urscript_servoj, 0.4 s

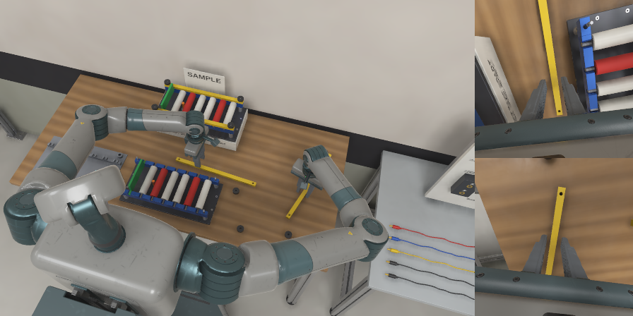R joints 59 56 -79 92 72 -76 55, 587 -408 860, 0 0 -100, 32 95 0, 30. L joints 68 17 -92 85 70 -80 -24, 606 29 858, 0 0 -100, -100 6 0, 31. Torso joints 828. Base. Camera -144 -332 2235, 50 13 -86, 28 -96 1
servoj([1.0328, 0.9713, -1.3725, 1.6043, 1.2573, -1.3325, 0.9621]) # right
rq_move(195) # right
servoj([1.1900, 0.2912, -1.5985, 1.4769, 1.2150, -1.3992, -0.4138]) # left
rq_move(193) # left
set_torso([0.828])
set_base([0.000, 0.000, 0.0000])

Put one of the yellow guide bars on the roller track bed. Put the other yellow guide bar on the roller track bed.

servoj([1.0277, 0.9699, -1.3728, 1.6004, 1.2529, -1.3252, 0.9581]) # right
servoj([1.1914, 0.2888, -1.6020, 1.4782, 1.2099, -1.4037, -0.4090]) # left
set_base([0.000, 0.000, -0.0002])
